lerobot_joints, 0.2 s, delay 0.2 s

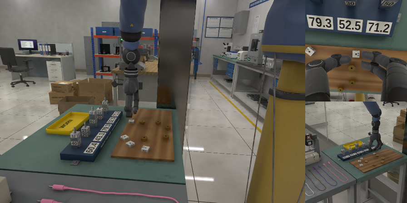R joints -33 102 -100 103 42 -1 -82, -180 -830 49, 0 -1 -100, -98 18 0, 24, tips 0 -24 159, 15 22 160, -15 22 160. Torso joints 903. Base. Camera 629 -837 373, -94 12 -31, 12 99 3
{"j1.pos": -32.7, "j2.pos": 101.6, "j3.pos": -99.8, "j4.pos": 102.7, "j5.pos": 42.4, "j6.pos": -0.5, "j7.pos": -81.9, "grip.pos": 16, "thumb_x.pos": 0.0, "thumb_y.pos": -24.2, "thumb_z.pos": 158.6, "index_x.pos": 15.2, "index_y.pos": 22.3, "index_z.pos": 160.0, "middle_x.pos": -15.2, "middle_y.pos": 22.3, "middle_z.pos": 160.3, "t1.pos": 903.5, "forward.pos": 0.0, "left.pos": 0.0, "turn_left.pos": 0.0}

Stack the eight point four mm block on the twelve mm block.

{"j1.pos": -32.6, "j2.pos": 101.4, "j3.pos": -99.6, "j4.pos": 102.7, "j5.pos": 42.2, "j6.pos": -0.5, "j7.pos": -82.7, "grip.pos": 16, "thumb_x.pos": 0.0, "thumb_y.pos": -23.8, "thumb_z.pos": 158.7, "index_x.pos": 15.2, "index_y.pos": 22.4, "index_z.pos": 159.9, "middle_x.pos": -15.2, "middle_y.pos": 21.9, "middle_z.pos": 160.2, "t1.pos": 903.5, "forward.pos": 0.0, "left.pos": 0.1, "turn_left.pos": 0.0}
